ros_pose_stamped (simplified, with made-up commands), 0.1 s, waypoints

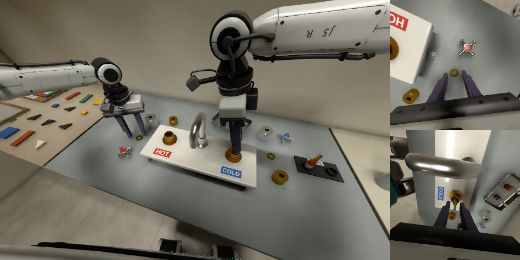R 395 -96 144, -6 -25 -97, 98 -22 0, 30. L 497 285 33, 0 0 -100, -34 94 0, 45. Base. Camera 150 7 443, 69 6 -73, 9 -100 0
right_pose: {position: {x: 0.3952, y: -0.0956, z: 0.1440}, orientation: {x: 0.774, y: 0.620, z: -0.102, w: 0.081}}
right_gripper: {position: 0.0298}
left_pose: {position: {x: 0.4972, y: 0.2851, z: 0.0326}, orientation: {x: -0.170, y: 0.985, z: 0.001, w: 0.001}}
left_gripper: {position: 0.0448}
base: {forward: 0.0000, left: 0.0000, turn_left: 0.000}

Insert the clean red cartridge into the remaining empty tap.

right_pose: {position: {x: 0.3960, y: -0.0967, z: 0.1619}, orientation: {x: 0.776, y: 0.617, z: -0.104, w: 0.079}}
left_pose: {position: {x: 0.4971, y: 0.2851, z: 0.0334}, orientation: {x: -0.170, y: 0.985, z: 0.001, w: 0.001}}
base: {forward: -0.0001, left: 0.0000, turn_left: 0.000}
